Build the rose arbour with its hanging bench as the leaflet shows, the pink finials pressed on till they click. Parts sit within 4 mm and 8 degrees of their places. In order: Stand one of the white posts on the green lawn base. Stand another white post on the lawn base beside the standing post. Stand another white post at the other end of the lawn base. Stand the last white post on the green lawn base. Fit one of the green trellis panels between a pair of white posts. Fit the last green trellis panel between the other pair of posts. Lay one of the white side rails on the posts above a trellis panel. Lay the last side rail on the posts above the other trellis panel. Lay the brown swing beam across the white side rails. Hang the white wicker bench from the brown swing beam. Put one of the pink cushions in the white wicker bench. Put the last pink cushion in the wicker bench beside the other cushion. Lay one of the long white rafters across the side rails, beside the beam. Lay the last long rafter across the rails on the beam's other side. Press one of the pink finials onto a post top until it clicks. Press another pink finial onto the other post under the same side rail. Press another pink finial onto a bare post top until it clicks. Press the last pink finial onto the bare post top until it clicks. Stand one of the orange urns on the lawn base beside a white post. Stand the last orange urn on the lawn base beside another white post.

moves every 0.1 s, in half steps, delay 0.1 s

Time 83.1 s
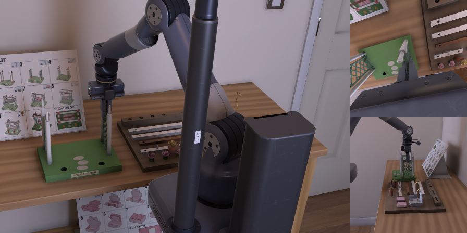C529 R461723633501600499593499538005e506610585

hold
hold
hold
hold
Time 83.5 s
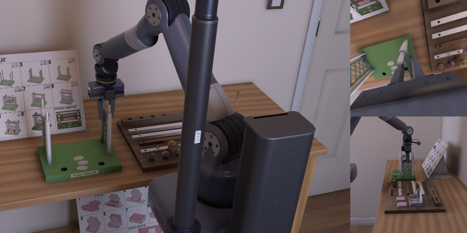C529 R461724633501600499592499539026e506611585

hold
hold
hold
hold
R503496497
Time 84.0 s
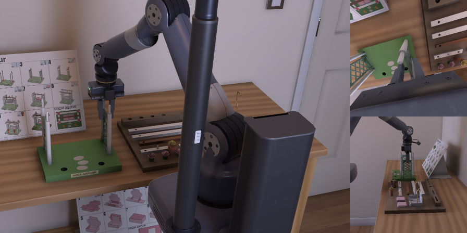C529 R461724633501600499592499539026e506611585

R503484497500502502500
R504472499500504502500
R504466499500514500500
R506466499500526500500
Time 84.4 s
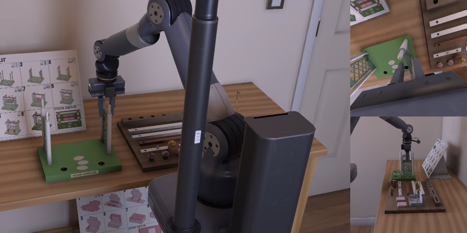C529 R461719633500600499594500534026e507608583

R512474499500532500500
R520480500500538500500
R529490500500540500500
R533496499500540500506
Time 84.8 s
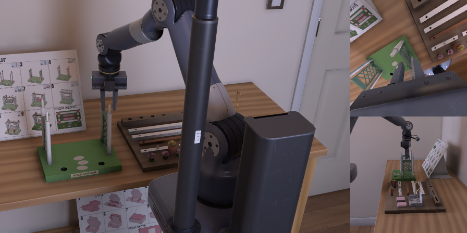C529 R465715633501600499600500508026e511605581

R534502498500538500500
R536506498500538500500
R539510500500538500500
R541512499500538500500
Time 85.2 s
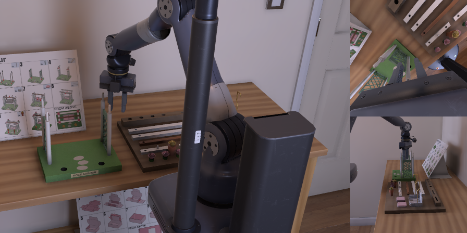C529 R472716633500600499598499479032e514604581

R543516499500540500500
R543518499502538500500
R545520500502538500500
R545520500500538500500
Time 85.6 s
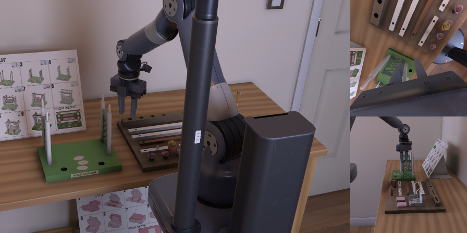C529 R481720632501600500587500451032e517603582

R545522500500540500500
R545522498500540500500
R545524498500538500500
R545526500500538500500
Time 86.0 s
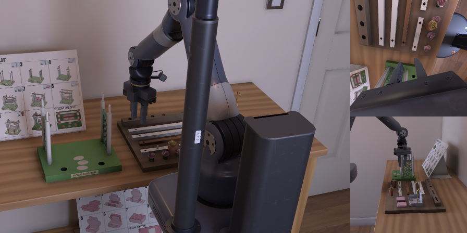C529 R489725632500600500572499430032e520603583

R545530500500538500500
R545534500500538500500
R545544498500538500500
R539548500500532500500
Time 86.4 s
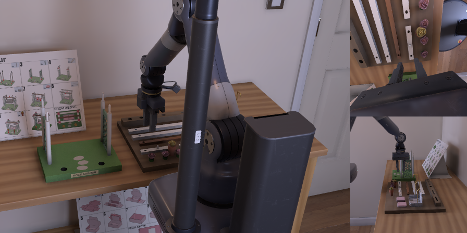C529 R500733632500600499546499411032e523605588

R527548500500522500500
R514538499502512500500
R506522499
hold
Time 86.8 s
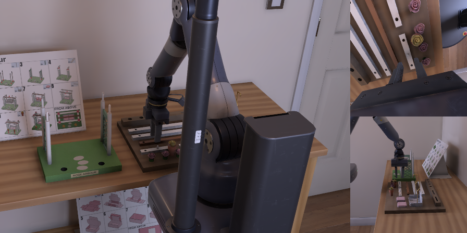C529 R504741632501600500535500406032e522609593

hold
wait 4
R500498498
hold
hold
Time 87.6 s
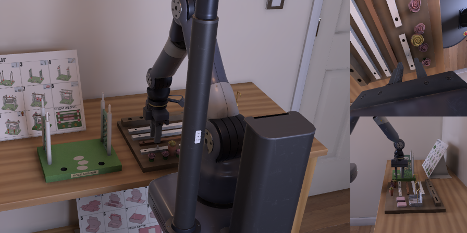C529 R503741632501600500535500406032e522609593

R502500500
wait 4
R508514500
R515530503
R515542503498500500500
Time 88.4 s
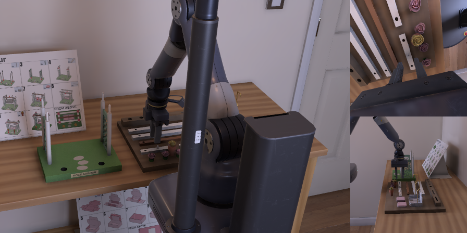C529 R504744632501600500536500407032e522611596

R511544502
R509538502
R504528501
R502514500
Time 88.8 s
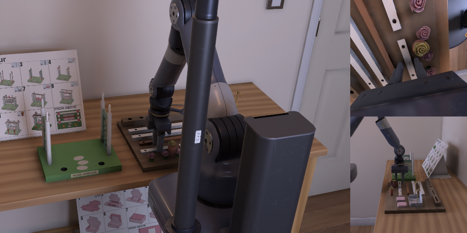C529 R506753633500600499536499407032e521616601

hold
hold
R500500498500500500481
hold
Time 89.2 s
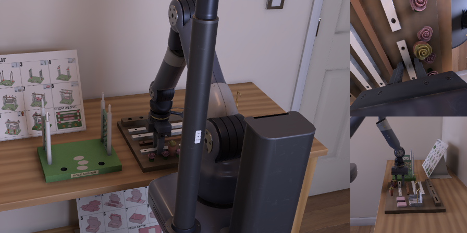C529 R506754633500600499536499407028e520617602

R502498500
hold
hold
hold
R502488498500496502500
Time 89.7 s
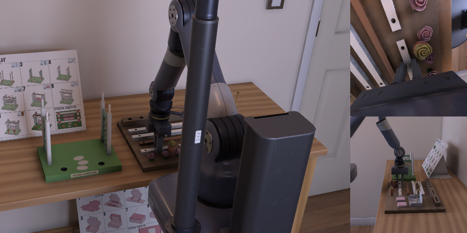C529 R506754633501600499536499407017e520617602

R500474498500492502500
R500456498500482500500
R498442498500470500500
R493432497500464500500
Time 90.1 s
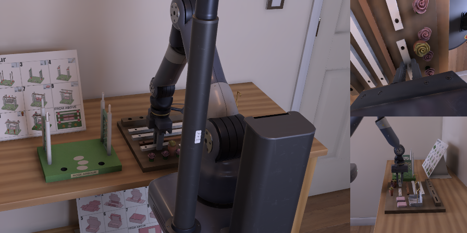C529 R506747633500600499545499411017e523611596

R489430498500462500500
R481432498500460500500
R473436498500460500500
R465438498500462500500
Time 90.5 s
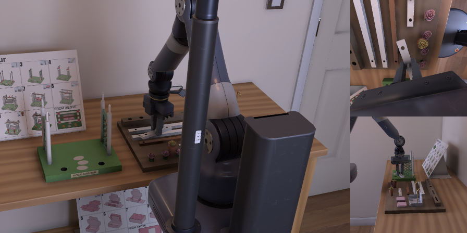C529 R502732633500600499569500427017e524603587

R459442499500464500500
R452444496500462500500
R450446497500462500500
R448444495500460500500
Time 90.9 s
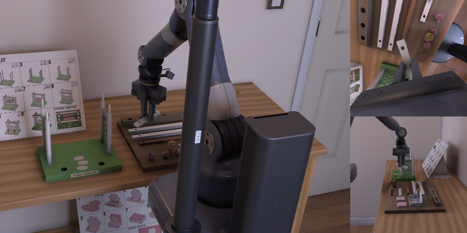C529 R493720633501600499586499450017e523600581

R447446493498460500500
R443450492498462500500
R441452493500462502500
R434452490500462502500
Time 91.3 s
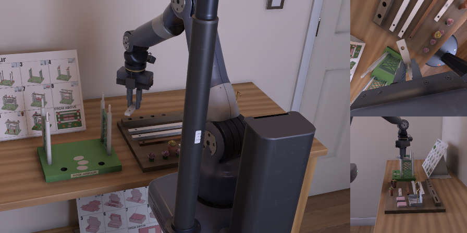C529 R480709632501600499597499477017e520599576

R432454488500462500500
R423458486500462500500
R418464483500464500500
R407472478498464500500
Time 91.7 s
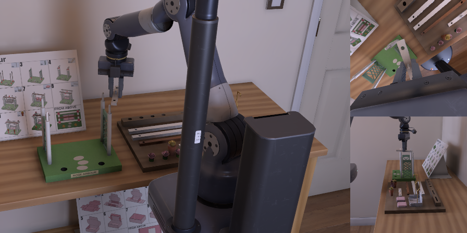C529 R464699629501600499600499506017e514600575

R400480475498464502500
R397494472500470502500
R397506470500476502500
R405518468500484500500
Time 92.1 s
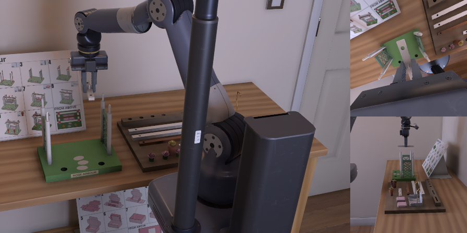C529 R445696625501600499596500528017e505605575

R413524470500490500500
R438522477500496502500
R462516484
R484506491
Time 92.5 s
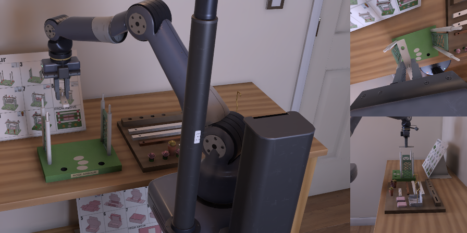C529 R425702619501600499593499536017e492615575

hold
hold
R504498499
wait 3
R504498499
hold
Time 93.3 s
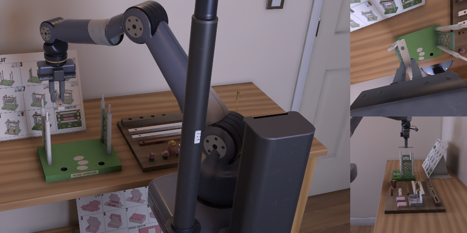C529 R424702618501600499593500536017e492615575

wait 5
R481500490
R461500482
R457502481
R464502485
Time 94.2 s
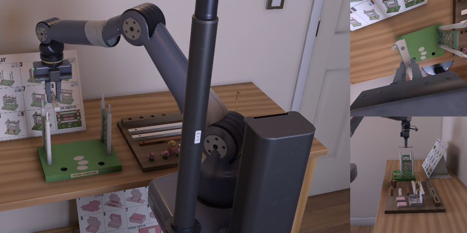C529 R418703616501600499593500536017e488619575

R479504490
R495508495
R504510499
R504510499
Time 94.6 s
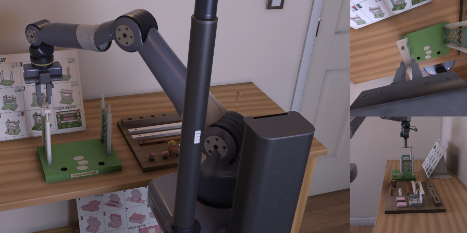C529 R414704614501600499593500536017e485621574

R502516500
R502522500
R502524500
R502524500
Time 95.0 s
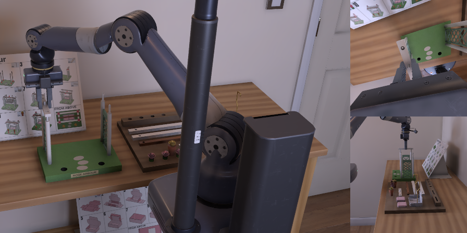C529 R414708614501600499593500536017e485622575

R502518500
R504512499
R504504499
R502500500
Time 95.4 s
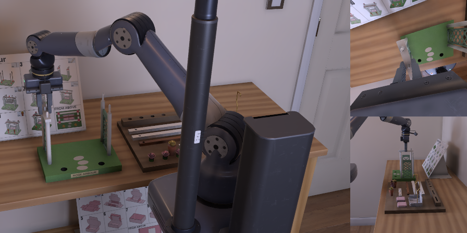C529 R414712614501600499593500536017e484624575

hold
hold
R503498497500500500513
hold
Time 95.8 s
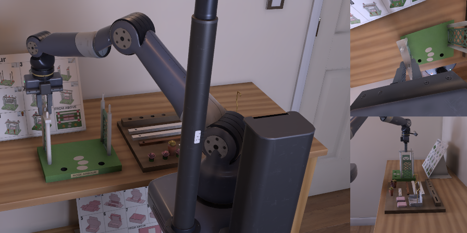C529 R414713614501600499593500536017e484624575

hold
R502498500
hold
hold
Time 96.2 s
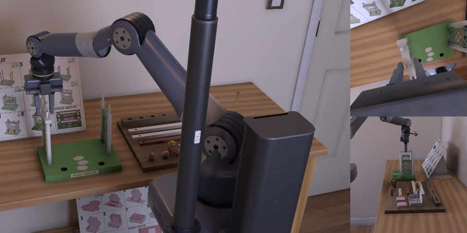C529 R414713614501600499593500536030e484624575

R504478499500502500500
R506456501500504500500
R519438504500516500500
R534436507500530500500
